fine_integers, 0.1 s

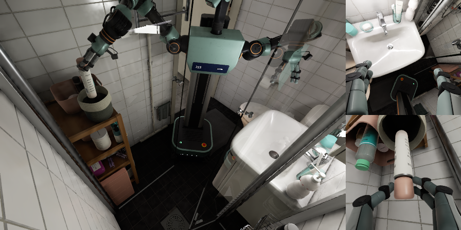R 489 -596 1265, 28 -71 -64, 93 36 0, 34, tips 0 -26 145, 12 26 146, -12 25 146. L 344 340 1188, 40 1 -92, 35 -93 14, 126, tips 0 75 145, 12 -74 147, -12 -74 147. Camera 1088 -170 1637, -69 -3 -73, -10 99 5
48921,-59648,126486,13244,19427,-6180,3378,0,-2554,14496,1151,2609,14643,-1152,2458,14624,34372,33994,118804,29552,5743,6195,12610,0,7514,14545,1152,-7407,14654,-1152,-7407,14654

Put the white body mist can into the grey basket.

48962,-59659,121396,13274,19458,-6120,1902,0,135,13398,1151,339,13927,-1151,397,13932,34404,33954,118800,29561,5748,6199,12610,0,7516,14543,1151,-7410,14652,-1151,-7410,14652
